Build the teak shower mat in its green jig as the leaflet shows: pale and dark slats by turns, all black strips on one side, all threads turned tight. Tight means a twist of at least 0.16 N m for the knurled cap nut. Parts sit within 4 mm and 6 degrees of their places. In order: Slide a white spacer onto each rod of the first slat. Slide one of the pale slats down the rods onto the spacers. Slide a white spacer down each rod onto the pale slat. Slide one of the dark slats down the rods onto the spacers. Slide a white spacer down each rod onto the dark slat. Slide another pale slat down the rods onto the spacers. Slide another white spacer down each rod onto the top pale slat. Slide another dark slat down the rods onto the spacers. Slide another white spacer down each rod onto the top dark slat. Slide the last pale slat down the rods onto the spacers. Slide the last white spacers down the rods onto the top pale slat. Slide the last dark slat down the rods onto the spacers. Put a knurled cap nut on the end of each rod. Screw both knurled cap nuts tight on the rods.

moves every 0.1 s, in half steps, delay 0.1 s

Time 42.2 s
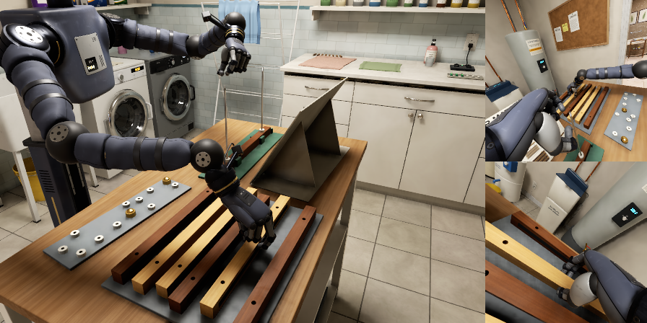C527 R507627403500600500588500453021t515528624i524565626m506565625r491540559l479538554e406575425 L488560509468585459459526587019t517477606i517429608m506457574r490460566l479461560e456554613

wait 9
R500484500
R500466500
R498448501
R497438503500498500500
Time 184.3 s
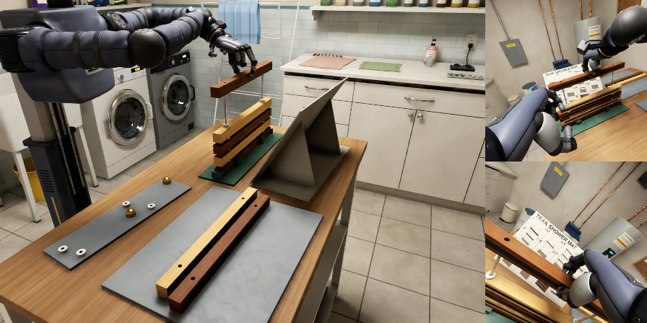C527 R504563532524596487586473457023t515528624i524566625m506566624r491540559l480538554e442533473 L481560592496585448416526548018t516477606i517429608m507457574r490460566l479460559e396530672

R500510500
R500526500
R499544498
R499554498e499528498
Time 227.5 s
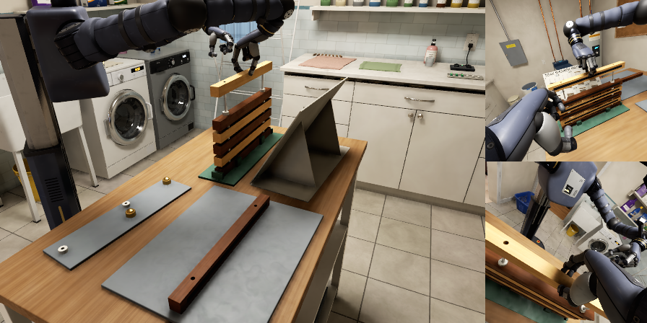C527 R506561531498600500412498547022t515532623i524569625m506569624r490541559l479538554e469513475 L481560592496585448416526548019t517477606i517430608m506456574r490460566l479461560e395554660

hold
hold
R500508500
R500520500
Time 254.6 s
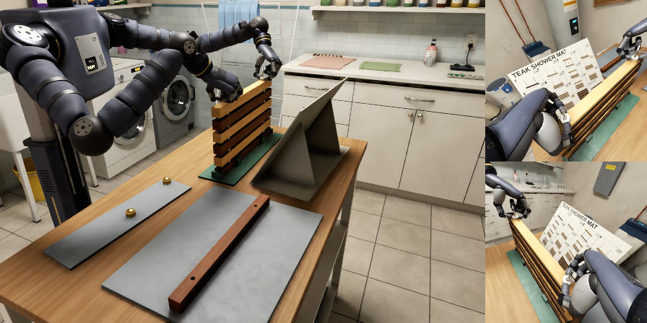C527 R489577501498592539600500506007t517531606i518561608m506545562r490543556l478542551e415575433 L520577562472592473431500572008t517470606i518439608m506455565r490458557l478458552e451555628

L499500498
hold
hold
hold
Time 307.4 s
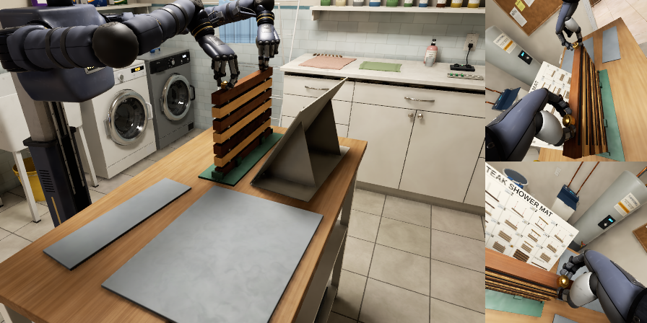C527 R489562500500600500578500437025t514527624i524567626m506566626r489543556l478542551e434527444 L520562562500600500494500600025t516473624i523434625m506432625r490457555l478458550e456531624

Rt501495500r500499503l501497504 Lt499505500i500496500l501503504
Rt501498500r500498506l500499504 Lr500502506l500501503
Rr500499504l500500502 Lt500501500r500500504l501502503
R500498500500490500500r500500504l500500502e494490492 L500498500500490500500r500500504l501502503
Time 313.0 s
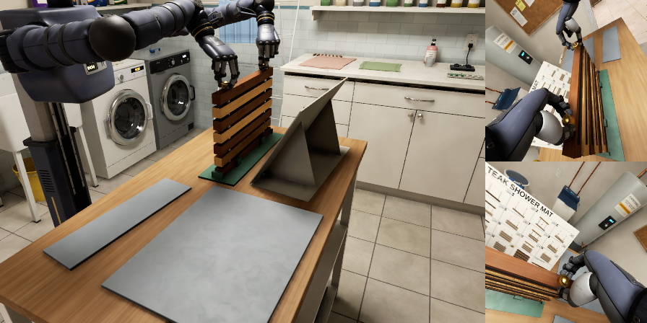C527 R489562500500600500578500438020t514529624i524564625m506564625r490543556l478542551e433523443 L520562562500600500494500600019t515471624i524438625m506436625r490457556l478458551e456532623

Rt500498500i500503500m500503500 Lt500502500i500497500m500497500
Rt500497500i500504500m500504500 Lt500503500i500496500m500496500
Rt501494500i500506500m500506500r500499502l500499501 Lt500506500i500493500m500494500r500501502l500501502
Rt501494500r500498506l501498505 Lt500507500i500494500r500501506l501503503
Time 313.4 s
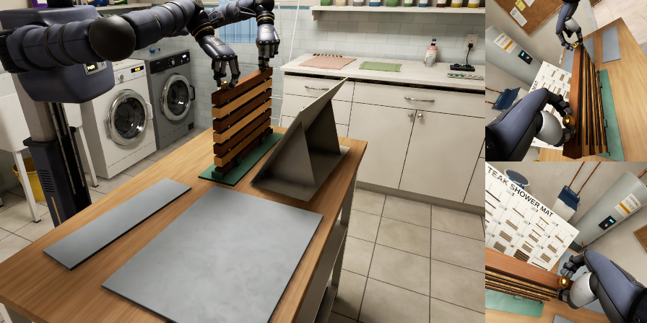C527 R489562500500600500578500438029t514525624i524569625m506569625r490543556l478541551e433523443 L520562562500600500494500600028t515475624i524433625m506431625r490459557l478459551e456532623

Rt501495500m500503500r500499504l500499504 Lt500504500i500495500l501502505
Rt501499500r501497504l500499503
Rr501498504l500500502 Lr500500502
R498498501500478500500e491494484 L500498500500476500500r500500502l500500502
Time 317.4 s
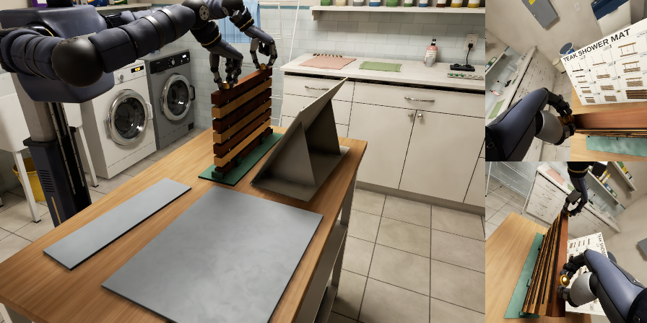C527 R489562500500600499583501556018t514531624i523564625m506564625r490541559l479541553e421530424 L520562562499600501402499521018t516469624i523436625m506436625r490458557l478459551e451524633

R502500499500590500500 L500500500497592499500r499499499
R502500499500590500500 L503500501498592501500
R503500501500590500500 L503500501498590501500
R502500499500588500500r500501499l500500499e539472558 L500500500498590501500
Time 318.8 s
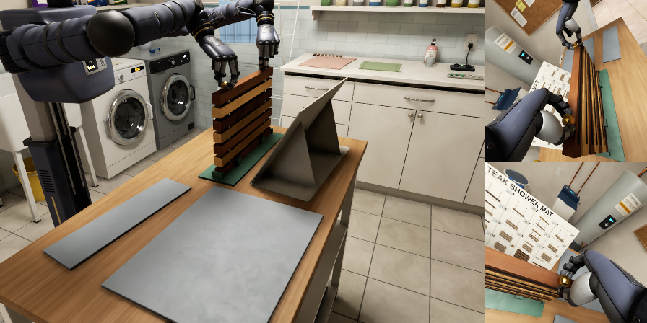C527 R489562500500600500578500437018t514531624i523564625m506564625r490543556l478542551e433521443 L520562563500600500494500600018t515469624i523437624m506436625r489458556l478459551e456532624

hold
L499500498
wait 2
Rt501508498i499495499m500496499 Lt500493498i500502500m500504499
Rt500502500i500499500m500499500 Lt500498500i500501500m500501500
Rt500499500i500501500m500501500 Lt500501500i500499500m500499500
R499500498t500498500i500502500m500502500 Lt500502500i500498500m500498500
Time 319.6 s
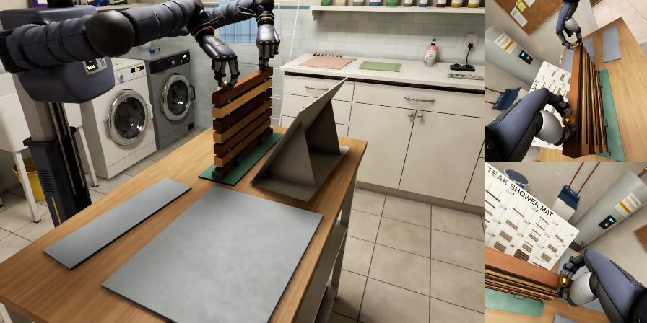C527 R489562500500600500578501438020t515530624i524565625m506565625r490543556l478542551e433521443 L520562563500600500494500600020t515471625i524437625m506435625r489458556l478459551e456532624

Rt500497500i500504500m500504500 L499500498t500503500i500496500m500496500
Rt500495500i500505500m500505500 Lt500504500i500495500m500495500
Rt500493500i500505500m500505500r500499502l500500503 Lt500506500i500495500m500495500r500502503l501502503
Rt500494500i500502500r500498506l500499503 Lt499506500i500496501r500502506l501502505
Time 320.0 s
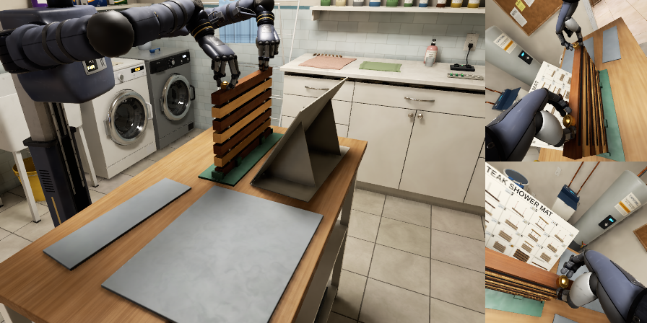C527 R489562499500600500578501437031t515524624i524571625m506570625r490543556l478542552e433521443 L520562562500600500494500600030t515476625i524431625m506430625r490458557l478459552e456532624

Rt500497500i500501500r500498504l501498506 Lt500503500m500498500l500501504
Rr500498506l501499503 Li500498500l500500502
R500498500500492500500m501500500r500499505l500500503 L500500500500492500500t500499500i500499500r500500502l500500502
R500496500500464500500r500499505l500500502 L500498500500464500500r500500502
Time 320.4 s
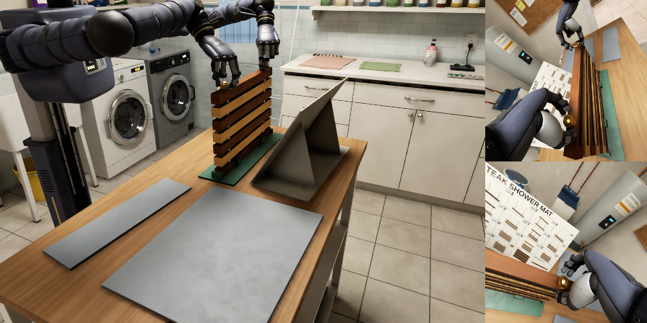C527 R489562499500600500579501439035t515521624i524572625m506572625r490540563l478540557e432521443 L521562562500600500492500600035t515479624i524428625m507428625r490460562l478460556e455532624

R498496501500436500500r500500502 L498496501500434500500e473488554
R497498499500420500500r500500501 L497494499500418500500r500500502l501500502
R497498499500414500500l500500501 L497494499500412500500r500500502
R499500498502412499500 L499498498500410500500
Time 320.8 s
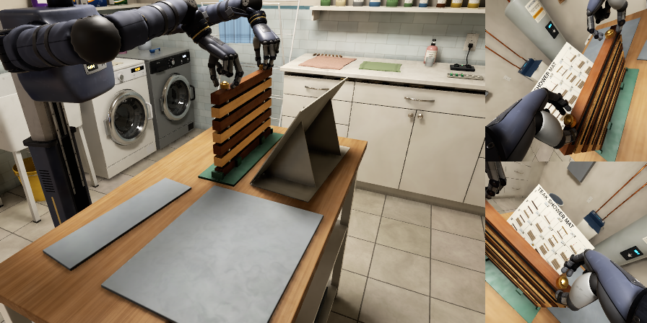C527 R489562500499600499600501491035t515521624i524572625m507572625r490540566l478540558e426524431 L520562563500600501438499579035t515478624i524428626m506428625r490460565l479461558e450529634

R501500497502410499500e467522455 L502500499500410500500r500500501l500500501
R501500497502410499500l501499501 L502500499500410500500e503490492
R500500500502410499500 L499500498499406498500
R500500500502408499500 L499500498500404500500
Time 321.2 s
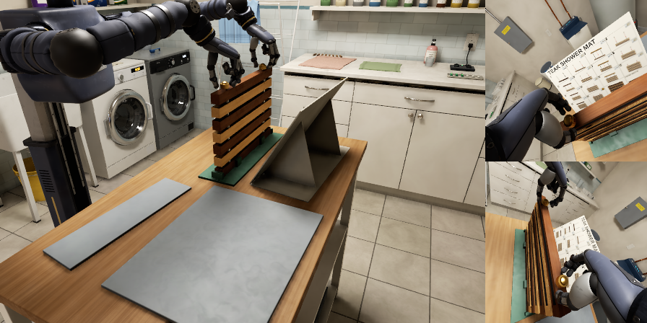C527 R489562499500600499582501557035t515521624i524572625m507572625r490540566l479539560e420529424 L520562562500600500402500521035t515478624i524428626m506428625r490460566l478461559e450526633

R500500500503406501500 L502498499500404500500
R502500499501406502500 L502500499500402500500e528476432
R502502499500410500500 L500504500501408502500
R501504502502418499500 L500504500501418502500e524486427
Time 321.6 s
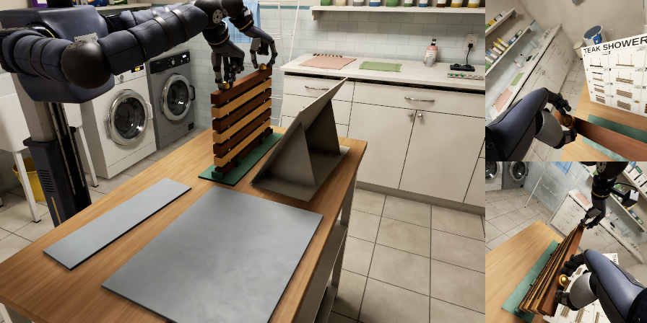C527 R489562499500600499526501597035t515521624i524572625m507572625r490540566l479539560e425535430 L521562562500600499413500451035t515478624i524428626m506428625r490460566l478461559e456522620

R499504503502448499500 L498504501501446502500
R498500501499480498500
L496500502503496501500
R498498501
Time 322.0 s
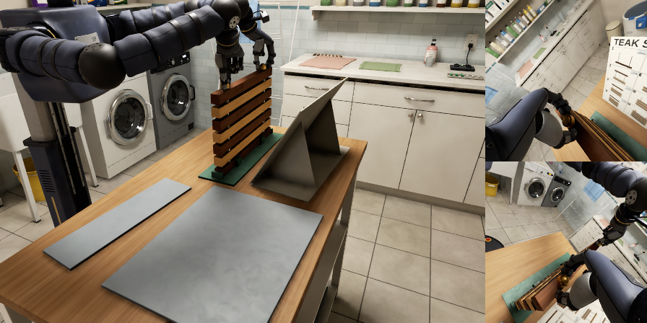C527 R489562499500600500502500600035t515521624i524572625m507572625r490540566l479539560e428536434 L520562563500600500427500432035t515478624i524428626m506428625r490460566l478461559e458521613

L499500498500500500500
hold
hold
R501500502
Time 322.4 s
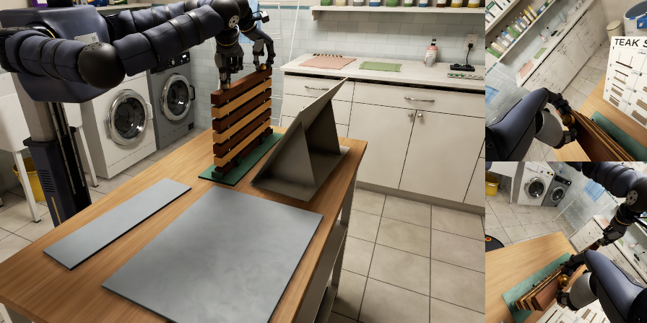C527 R489562499500600500503500600035t515521624i524572625m507572625r490540566l479539560e429536434 L521562562500600500427500432035t515478624i524428626m506428625r490460566l478461559e458521613

hold
hold
hold
Rt500503500i500498500m500498500 Lt500497500i500503500m500502500
Rt500511500i500490500m500489500 Lt500489500i500511500m500511500
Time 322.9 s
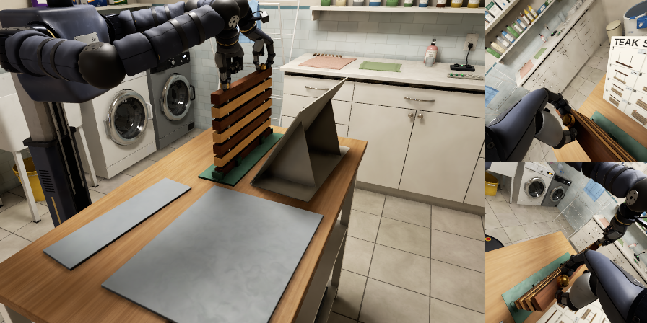C527 R489562500500600500503500600034t515522624i524571625m507571625r490540566l479539560e429536434 L520562562500600500427500432034t515477624i524429626m506428625r490460566l478461559e458521613

Rt500504500i500499500m500499500 Lt500496499i500502499m500502499
Ri500499500m500499500 Lt500499500i500502500m500501500
R500500500t500504500i500499500m500495500 Lt500499500i500502500m500501500
Rt500504500i500501500m500495500 Lt500493499i500506500m500506500r500500499l501500499
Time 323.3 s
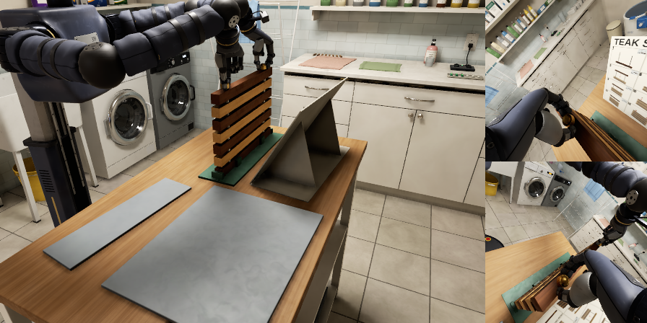C527 R489562500501600500503500600024t515528624i524567625m507566626r490540566l479539560e429536434 L520562562500600500427500432024t515473624i524434626m507433625r490460566l478461559e458521613

Rt500505500i500501500m500495500 Lt501487497i499508498m499508498r500500497l501500497
Rt500503499i500498500m499498499 Lt501486496i499507498m499507497
Rt501507498i500495499m499497498r500500498l500500498 Lr500500497l501500497
Rt501510497i499494499m499495498r500500497 Lt501486496i499507498m500506498r500500497l501500498
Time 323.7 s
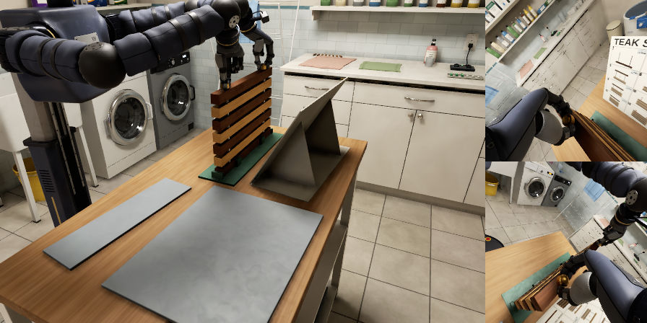C527 R489562500500600500503500600019t515530624i524566625m506563625r490540566l479539559e429536434 L520562562500600500427500432018t515470624i524437625m506436625r490460563l479461556e458521613

R498500501500502500500t500509497m500496498l501500497 L498498501500502500500l500500498
R498500501500528500500i499495499m500495498r500500497 L498498501500528500500r500500497l500500498
R500500500500558500500r500500497l501501497 L500498500500560500500t500490498i499505499m500505499l500500498
R498498501500578500500t502509498m500496499e467484455 L499498503500580500500t500491498r500499497l500499498e474504569
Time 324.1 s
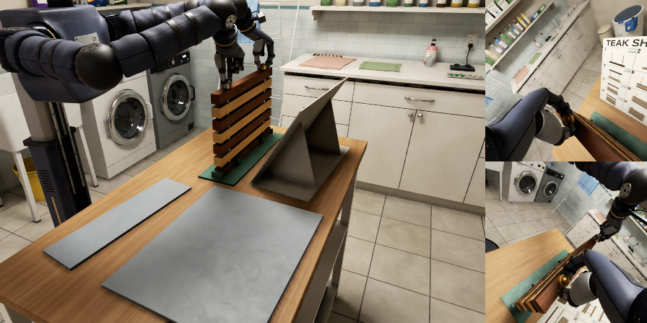C527 R489563499500600500525500597018t514531624i523565625m506562625r491540562l480539556e426535430 L521562562500600500414500450018t515470624i524437625m506436625r490460559l479461554e457521619

R498498501500588500500r499500497l500500498 L499500503498590501500t501489497m500505498l500499498
R501500502500592500500t503510498l500500498 L498500501498592501500t501487496i499506498m500505498r500499498
R501500502500592500500t503511497i499494499m500495498r500501497l500500498 L500500500500594500500t501485496i499507498m500506498r500499499l500499499
R501500502502592499500t503514496i499494498m500494498l500501498e502488504 L501500502500594500500t500486496r500499499e477516544
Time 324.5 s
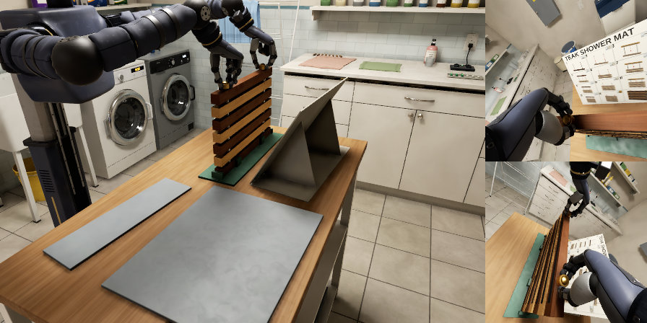C527 R489563499500600499580501560017t514531624i523565625m506562625r490540559l479540553e420529424 L520562562499600501401499517018t516470624i523437625m506436625r490459557l478459552e451525632

R501500502502590499500m500495498r500501498 L501500502498592501500m500506497r500499499l500499499
R501500502500590500500r499501499l500501499 L503500501498590501500r500499499
R501500502498590501500r499501499l500501499 L503500501498590501500
R502500504498590501500e538472556 L502500499497590499500
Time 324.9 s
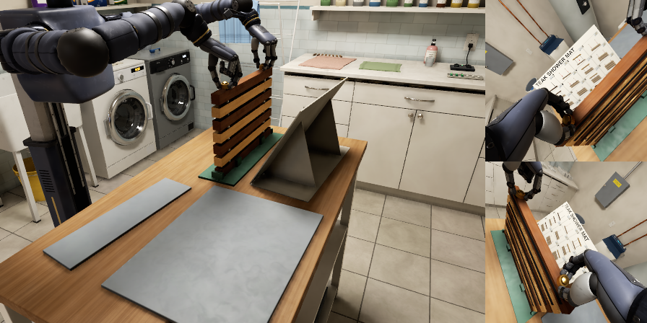C527 R489563499500600500600500495017t514531624i523564625m506562625r490541557l478541552e425527430 L520562562499600501435499576018t516470624i524437625m506437625r490458556l478458551e450529635

R501500502500586500500e539470564 L500500500498588501500
R501498502500582500500r500502499 L500500500500584500500
R501500502498564501500e527474556 L499500498500566500500
R501500502499532503500 L499500498500534500500
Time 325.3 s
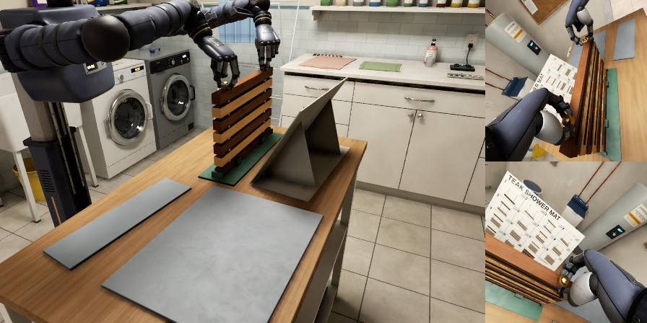C527 R489563499501600500581500441017t513531624i523564625m506562625r490543556l478541551e432521442 L521562562500600500490500599018t515470624i524438625m506436625r490458556l478458551e455532625

R499498503499510503500 L497500499500510500500
Rt506513496m500494498
hold
Rt503508498i500496499m500496499 Lt500492498i500504499m500504499
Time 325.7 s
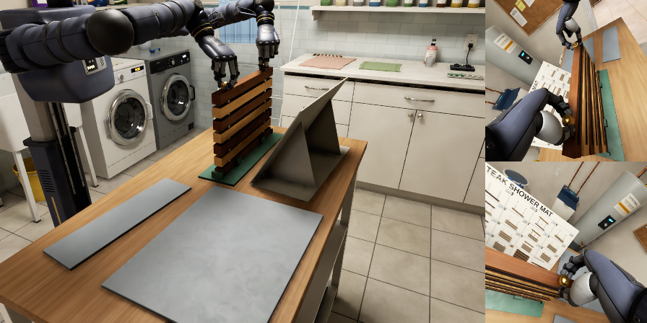C527 R489563500500600500578500437017t514532624i523565625m506562625r490543556l478541551e433520444 L520562562500600500494500600018t515470624i523438625m506436625r490458556l478458551e456532624

Rt500501500i500499500m500499500 Lt500499500i500501500m500501500
Rt499499500i500501500m500501500 Lt500501500i500499500m500499500
R501500502t499498500i500503500m500503500 Lt500502500i500497500m500497500
Rt500497500i500504500m500504500 L500500500t500503500i500496500m500496500
Rt501494500i500506500m500508500r500499501l500499501 Lt500505500i500492500m500494500r500501501l500501501
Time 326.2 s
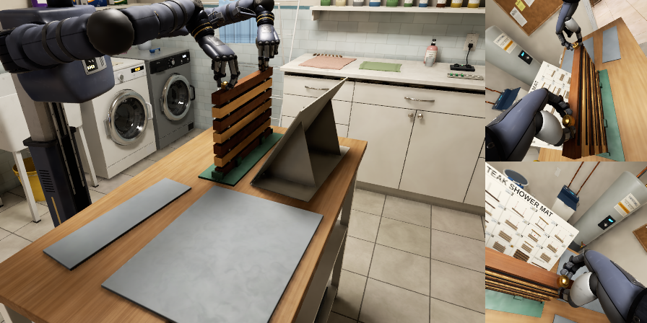C527 R489562500500600500578500437023t512528624i524568625m506565625r490543556l478541551e433520444 L520562562500600500494500600025t515474625i524435625m506434625r490458556l478458551e456532624

Rt502493500i500504500r500499502l500499504 Lt500506500i500493500m500495500r500503503
Rt502494500r500498506l500499503 Lt500503500r500501506l501502505
Rt502498500r500499504l501499506 Lm500498500r500501505l501501504
Rt501500500r500499507l501499504
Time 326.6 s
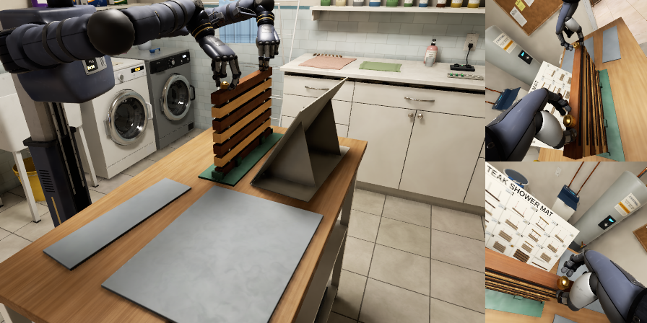C527 R489563500500600500578500437035t514521624i524571625m506572625r490541561l478540555e433520444 L520562562500600500494500600035t515479625i524428626m506429625r490460561l479460555e456532624

R500498500500488500500r500499505l501499504 L500500500500488500500r500500502l500500502
R500496500500458500500r500499503l500500502 L500496500500456500500r500500502
R499496498500430500500r500500501l500500501 L500496500500428500500r500500502l500500502
R497496497502418499500r500500501e461512436 L498494501500416500500r500500502e470480553
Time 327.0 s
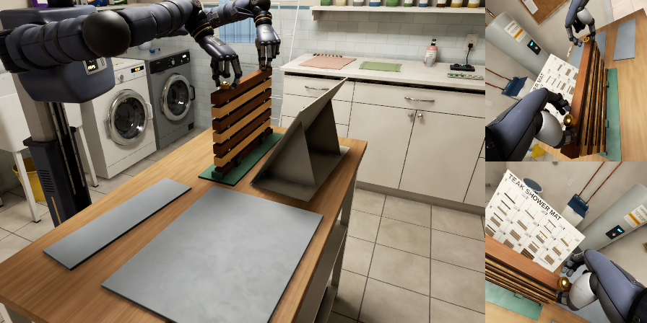C527 R490562500499600499593500463035t515522624i524571625m506572625r490540565l478539559e429521437 L521562563500600500464499593035t515478625i524428626m506428625r490460564l478460557e453532630

R497498497502414499500 L497496499500412500500r500500502l500500502
R497500499500412500500 L497498499499410498500
R500500500500410500500 L499500498499410498500
R502500499503410501500 L502500499500410500500l501500501e507488486
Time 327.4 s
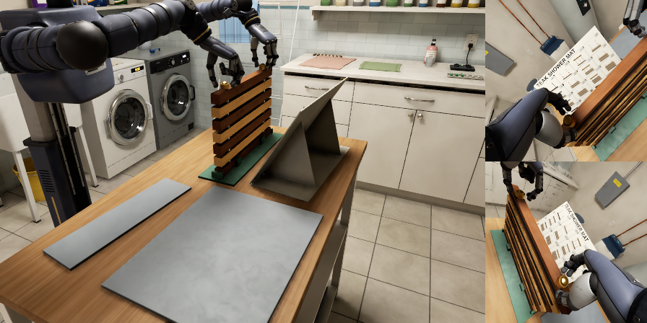C527 R489562500500600499596501529035t515522624i524571625m506572625r490540566l478539559e422526426 L520562562500600501413500550035t515478625i524428626m506428625r490460566l478461559e449526636

R502500499503410501500 L502500499498408501500
R501500497502408499500 L502500499500406500500
R501500497502408499500 L502500499500404500500
R500500500502408499500 L500500500501404502500e529476430
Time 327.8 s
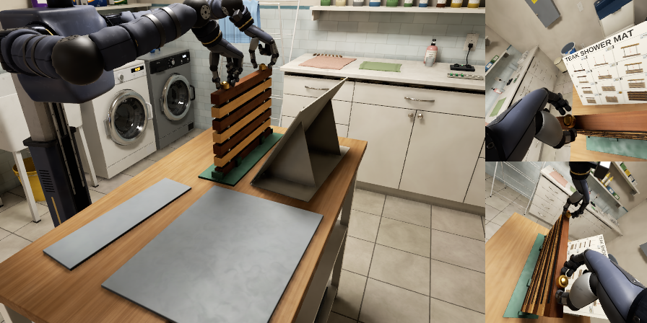C527 R489562500500600499555501584035t515522624i524571625m506572625r490540566l478539559e422533426 L520562562500600499402500481035t515478625i524428626m506428625r490460566l479461559e453524627

R500502500500414500500 L500502500501410502500
R501504502500422500500 L500504500501422502500
R501504502500450500500 L498504501501450502500
hold
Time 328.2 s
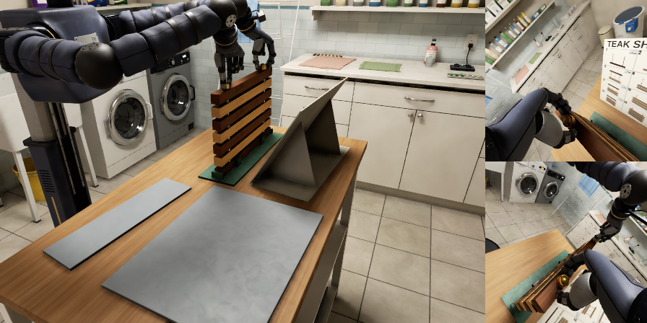C527 R490563500500600500504500600035t515522624i524571625m506572625r490540566l478539559e429536434 L521562562500600499426500433035t515478625i524428626m506428625r490460566l479461559e458521614

hold
hold
R498498501500500500500
hold
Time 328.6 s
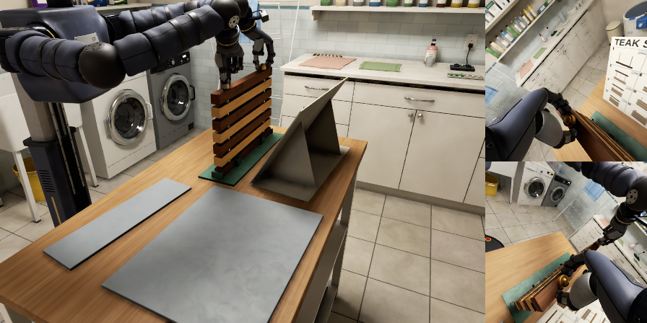C527 R489562500500600500503500600035t515522624i524571625m506572625r490540566l478539559e429536435 L520562563500600500427500432035t515478625i524428626m506428625r490460566l479461559e458521613

L502502499
R500500500
hold
hold
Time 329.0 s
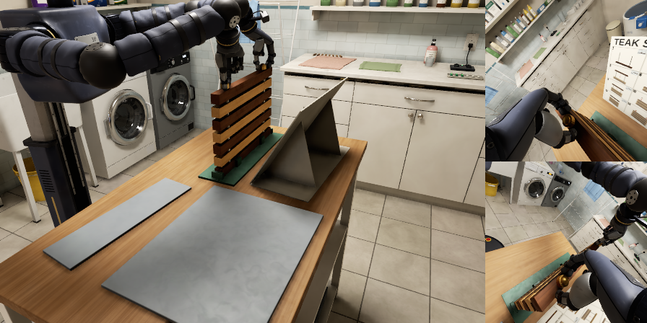C527 R489562500500600500503500600035t515522624i524571625m506572625r490540566l478539559e429536435 L521562562500600500427500432035t515478625i524428626m506428625r490460566l479461559e458522613

Rt500507500i500494500m500492500 Lt500491500i500508500m500507500
Rt500501500i500499501m500499500 Lt500497500i500502500m500501500
Rt501506499i500498500m500497499r500500499 Lt501492498i499504499m500503499r500500499l500500499
Rt500504500i500495500m500494500r500501500 Lt500495500i500506500m500505500r499500500l500501500
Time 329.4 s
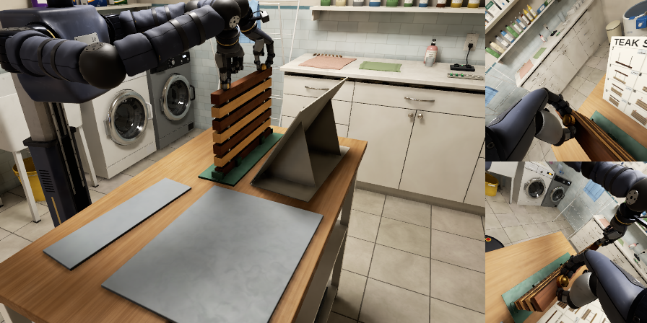C527 R489562500500600500503500600028t515525624i524569626m506569625r490540566l478539559e429536435 L521562562500600500427500432026t515473624i524432625m506431625r490460566l479461559e458522613

Rt500503500m500495500r500500501 Lt500496500i500505500m500504500
Rt500502501i500495500m500495500r500500501 L501500502t500502500i500504500m500504500r500500501l500500501
Rt500504500i500499500m500499500 Lt500498499m500501500
Rt500501500i500499500 Lt501492498i499504499m500503499r500499499l500500499
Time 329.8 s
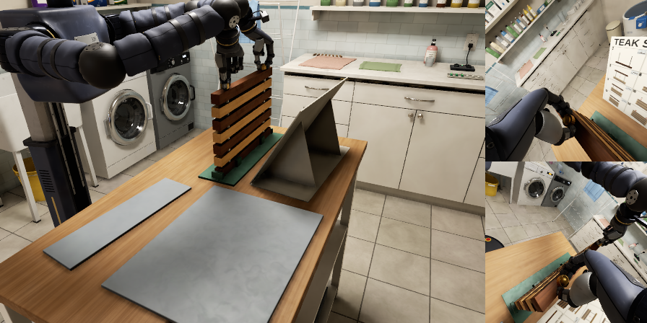C527 R489562500500600500503500600020t515528625i524564626m506563626r490540567l478539559e429536435 L521562563500600500427500432022t515473624i524437625m506436625r490460566l479461560e458522613

Rt500505498i499496499m500497499r500500499 Lt501485496i499505498m500504498r500500497l501500497
Rt501511497i499493498m500494497r500500497l501500497 Lt501483496i499506498m500505498
Rt501513496i499492498m500492497 Lt501485496r500500497l501499497
Rr500500497 Lr500500497
